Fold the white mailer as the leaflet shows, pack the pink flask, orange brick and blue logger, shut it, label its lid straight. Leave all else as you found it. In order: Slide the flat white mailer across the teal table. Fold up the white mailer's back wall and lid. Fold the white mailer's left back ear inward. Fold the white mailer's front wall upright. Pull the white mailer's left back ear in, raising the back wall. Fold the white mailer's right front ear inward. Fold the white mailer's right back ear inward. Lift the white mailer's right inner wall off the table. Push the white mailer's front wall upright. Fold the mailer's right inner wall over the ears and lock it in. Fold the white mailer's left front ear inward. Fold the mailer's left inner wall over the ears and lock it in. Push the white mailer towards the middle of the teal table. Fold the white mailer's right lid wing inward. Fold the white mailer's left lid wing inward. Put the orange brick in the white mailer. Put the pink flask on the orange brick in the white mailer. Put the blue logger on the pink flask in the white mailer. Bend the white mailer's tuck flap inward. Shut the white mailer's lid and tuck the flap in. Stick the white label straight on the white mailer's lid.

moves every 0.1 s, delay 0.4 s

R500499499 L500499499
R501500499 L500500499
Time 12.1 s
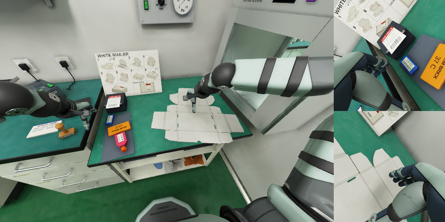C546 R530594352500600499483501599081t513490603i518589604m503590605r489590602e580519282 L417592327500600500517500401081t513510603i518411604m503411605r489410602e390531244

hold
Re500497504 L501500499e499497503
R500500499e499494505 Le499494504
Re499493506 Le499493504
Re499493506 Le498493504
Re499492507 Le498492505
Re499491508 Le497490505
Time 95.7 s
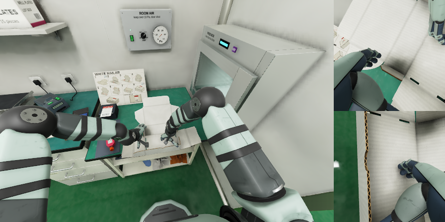C546 R505667337536589471433546558081t512468589i518611589m504607592r489611588e529552309 L460651341498600504483503402081t512531589i518390590m503390591r490389588e418551288

Rm499498503 L493509505495508501500
Rm499499503 L497510498498504501500
Rt499504503m499499502 L501510493
Rm499500502 L507507489499496500500
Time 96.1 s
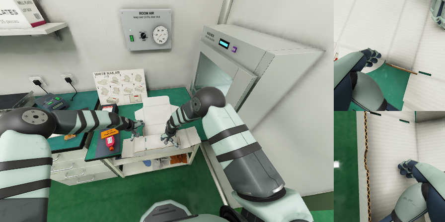C546 R505666337535589471432546558081t513469589i518611589m504608592r489611588e529551309 L452652350494599489463487408081t513531589i518390590m503390591r490389588e418553289

L510502488500492500500
Rt498504504m499501502 L512500487500489500500
L514500485500488500500
Rm499501501 L515501485500487500500m501502502
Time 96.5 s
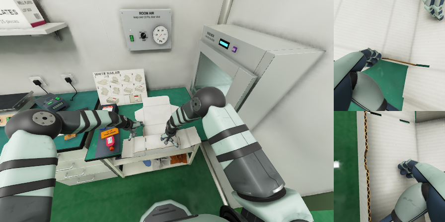C546 R505666337535589471432546558081t513469589i518611589m504608592r489611588e529551309 L450656349492599485457483412081t513531589i518390590m503390591r490389588e418555290

Rm499502501 L517503484501486500500m502503503
L517506484502486500500
Rt497504503 L517509485503487499500m503506504
Rm499502500 L515512487506488499500m503507505
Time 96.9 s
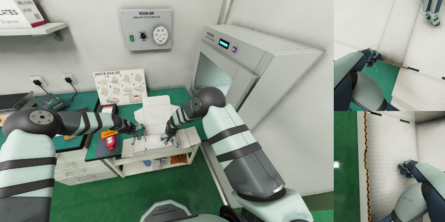C546 R505666337535589471432546558081t514469589i518611589m503609592r489611588e529551309 L454656344495599485470484406081t513531589i518390590m502387589r490389588e419553290

L514515488508489500500m504508505
Rm500503500 L511517490510491500500m504509506e513519509
Rt496504503 L509518492510494500500i498501501m504511507
L506514495505497500500m504511507
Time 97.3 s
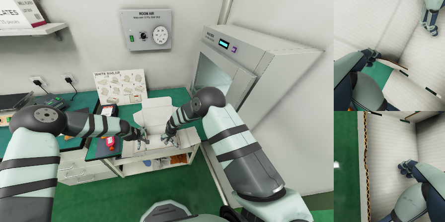C545 R505667337535589471432546558081t514469589i518611589m503609592r489611588e529552309 L461656338499599490490490401081t513531589i519390589m501385588r490389588e423553292

L504513498i499500500m503510506
Rm501502501 Lt506500501
Lt507500501
Lt508500501
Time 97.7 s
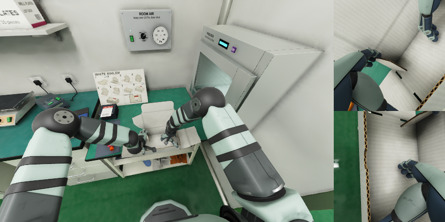C545 R505667337535589471433546558081t514469589i518611589m503610591r489611588e529552310 L465660336499600508504508400081t510531588i518390590m503387589r490389588e428558295

Rt495505504 Lt509500501m501506503
Rm502501501 L502512501499498500500t510500501m500506503
L503510501497497499500t511501501
R504512500497498499500 L505508502495497499500
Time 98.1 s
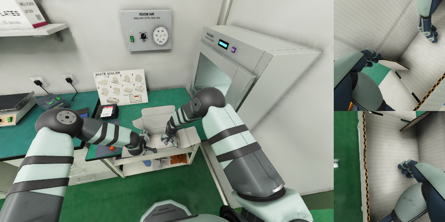C545 R505667337535589471433546558081t514468588i518611589m502611590r489611588e529552311 L466660336499600508504508400081t508531588i517390590m505390591r490389588e429559296

R504512500497497499500 L505506502494496500500t512501500m499505504
R505512500497496499500t495505504 L504506502495496500500
R506512500498495499500m502502501 L502506501496497500500t507500499m498506504
R506512499498495499500 L500507500498498500500t496500499
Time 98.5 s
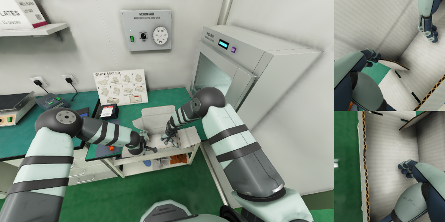C545 R506667337535589471433546558081t513468589i518611589m503611590r489611588e529552310 L466660335500600506506506400081t509531589i517390590m505390591r490389588e429558296

R505511499497495499500t492505504 L499508500500499500500t493500500
R504508499m502503501 L499509500501500501500t492500500
R502504499497499498500t491505504 L500509500500500501500t495499500
R500498499496500497500m501504500 L500508500499500500500t496499500
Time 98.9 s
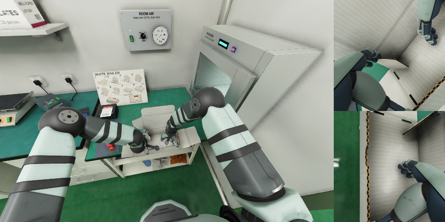C545 R506667337537589472431546556081t515468589i518611589m504610591r489611588e529552310 L467659335500600504510504401081t521532589i517390590m505389590r490389588e430558295

R499490498495500496500 Lm499506505
R503479497495499496500t498502501m500503499 L498507499
R509471498496497495500t504498498m499499499
R516465498496494494500t506496497m499498499
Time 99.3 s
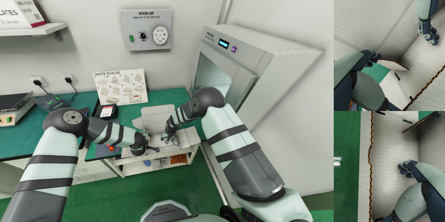C546 R506666337539588472430548553081t510470591i518611589m504610592r489611588e528552309 L467660335499600509511509401081t514532589i517390590m504389590r490389588e431559295

R522463500497492495500t505496497 Lt498500500m499509505
R530467501499492498500 Lm499510506
R536476500500494502500
R544488498503497507500 Lt497499501m500510506
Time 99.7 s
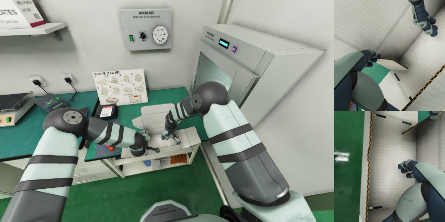C546 R509656336545583468432556548081t509472591i518611589m504612591r489611588e528546306 L467660335499600509511509401081t513531589i517390590m503387590r490389588e432559295

R549499496506500511500 Lm500511506
R549506493508502513500
R546509490508503514500
R539512485509505514500 Lm500511506
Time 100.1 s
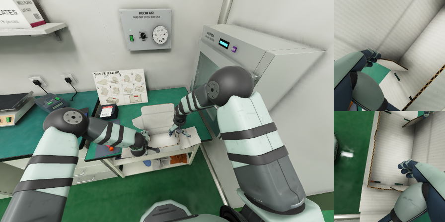C546 R522643336548583472428556540081t512469589i518611589m503611591r489611588e534534301 L467660335499600509511509401081t513532588i517390590m503388590r490389588e432559295

R534515481509507514500
R529516478509508514500e561516492 Lt499500500
R525516478509508513500
R514510486506505508500
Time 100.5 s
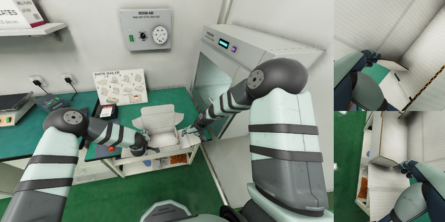C546 R542646333530594482420535549081t512469589i518611589m503611591r489611588e555530301 L467660335499600510511510401081t512531589i517390590m503389590r490389588e431559295

R504504495 Lm501509505
R498500500
hold
Lm500508505
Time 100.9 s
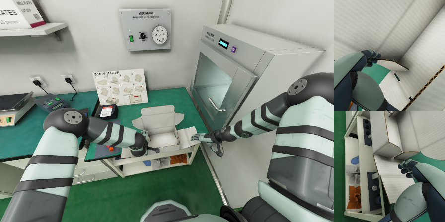C546 R553653324509599492422512561081t512469589i518611589m503611591r489611588e580536297 L467660335499600510511510401081t512531589i517390590m503390591r490389588e431559295

Lt499500500m499507505
R500501501
R499501502
hold
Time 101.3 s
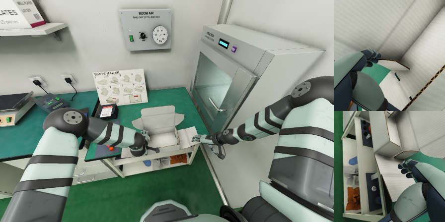C546 R553653324508599493422511561081t512469589i518611589m503611591r489611588e584537297 L467660335499600510511510401081t513531589i517390590m504391591r490389588e431559295

Lm499507504
hold
hold
Rt504502502 Lt500499499
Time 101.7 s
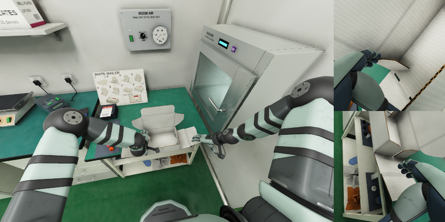C546 R553654324508599493422511561081t512469589i518611589m503611591r489611588e584537297 L467660335499600510510510401081t512531589i517390590m504390591r490389588e431559295

Rt528520509i501503498m500502500r500501500
Rt550548505i503504497m500508500r499504498
Rt553576489i504507495m500515496r497507497 Lt500499500
Rt525589470i504508494m500515495 Lt500499501
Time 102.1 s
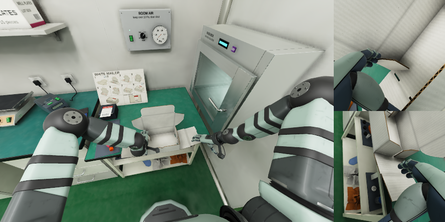C546 R553654324508599493422511561081t512469589i518611589m503611591r489611588e584537297 L467660335499600510510510401081t512531589i517390590m504390591r490389588e431559295

Rt491577466m500507498r497506496
Rt477547478m500501500
Rt480522491i500501499m500500499 Lt501499501m499507505
Rt489507499i500499500m500501498 Lt500499501
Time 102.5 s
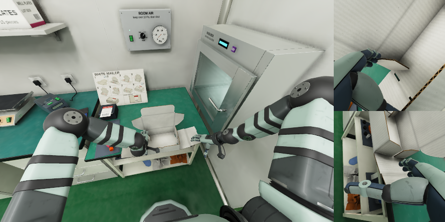C546 R553654324508599493422511561081t569523591i521616585m503623589r488617585e583537297 L467660335499600510510510401081t513531588i517390590m503389591r490389588e431559295

R501503498501501501500t493503500
R504507493502502502500
R509516486504503505500i500501499
R515525480507505508500 Lt499499501
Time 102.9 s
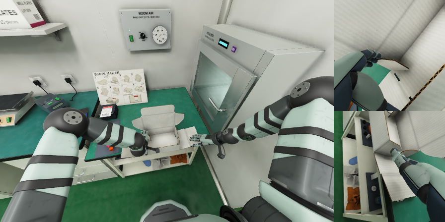C546 R553654324508599493422511561027t552585563i522621581m503628586r485621582e584537297 L467660335499600510510510401081t514531588i517390590m503389591r490389588e431559295

R517533478509506511500 Lm499509505
R516538481511505513500 L498506499
R512538488511503512500 L498506499496500500500t499499501
R507532497510502510500e528556475 Lt499499501m500509505
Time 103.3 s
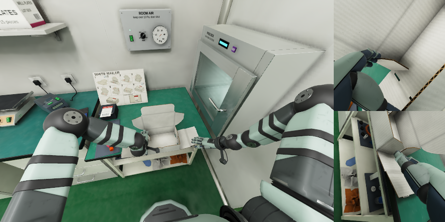C546 R556658320502600497423504564025t547587563i522620581m503628585r485621582e589542296 L467660335499600510510510401081t514531588i517390590m503388590r490389588e431559295

R505528503509501509500e517549480 L497506499496500499500t499499501e499502500
R505523509509501508500 Le497503500
R504519514508500508500 Lm500509505
R502513521507499507500
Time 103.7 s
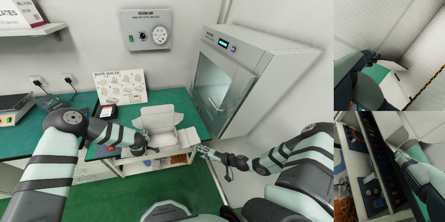C546 R561672314487599511429483568025t547587563i522621581m503628585r485621582e607566288 L466660335498600509510509401081t513531589i517390590m502389591r490389588e431559295

R502508527505499506500
R501503533503499504500 L498506498495500500500m500509505
R500501537502499502500
R497495536501498500500
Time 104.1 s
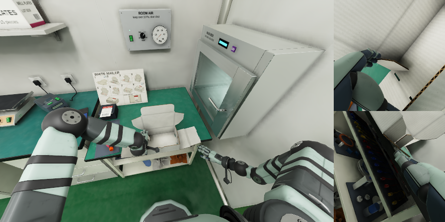C546 R563683319473593525433463565025t547587563i522621581m503628585r485621582e611584284 L467660335499600509510509401081t513531589i517390590m503389591r490389588e430559295

R493488531 Lt498500500
R490477520499498499500 Lm500509505
R488468509498498497500e508467498
R485463501496497495500e510459495
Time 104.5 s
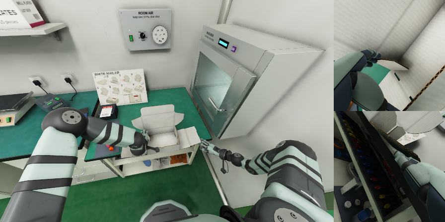C546 R564684334468590529434457561025t547587563i522621581m503628585r485621582e606591288 L467660335499600508510508401081t513531589i517390590m503389590r490389588e431559295

R481461498495496494500e504455497 Le499502500
R479463497494494492500 Lt499500500
R476464498493492490500 L498506499496500499500m501509506
R476468500492490489500
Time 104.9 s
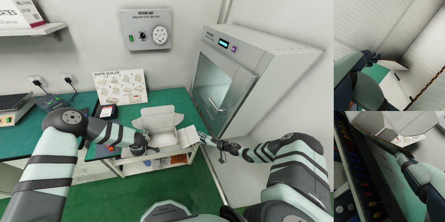C546 R560674341470592526431460560025t547587563i522621581m503628585r485621582e606583290 L467660334499600508510508401081t512531589i517390590m503390590r490389588e431559295

R477472501492488489500 Lt500499500
R479477503494487489500i501501499
R482482505495486489500 Lt501500500
R484485507495485489500i502501499
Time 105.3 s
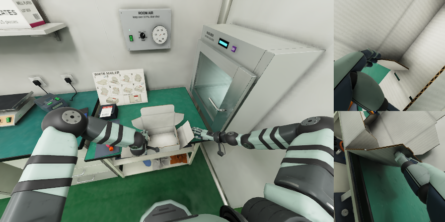C546 R551659340480597514421475556025t547587563i522620582m503628585r485621582e605563291 L466660335499600508510508401081t512531589i517390590m504389590r490389588e431559295

R485488508496485489500 Lm499509506
R486489507496484490500i502501498
R486490507496485490500
R490494505498490493500
